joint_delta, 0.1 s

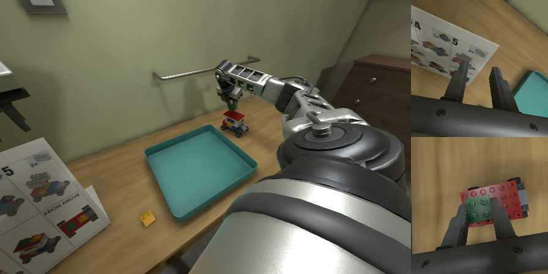R joints 57 73 -51 68 -128 90 84, 416 -661 894, -3 -45 -89, -100 6 0, 30. L joints 104 11 -79 80 -102 101 75, 522 13 1078, 39 6 -92, 14 -99 0, 30. Torso joints 361. Base. Head -50 40. Camera 95 -65 1244, 49 -58 -65, -76 -64 0

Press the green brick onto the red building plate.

R486494495492499478507490 B500500500
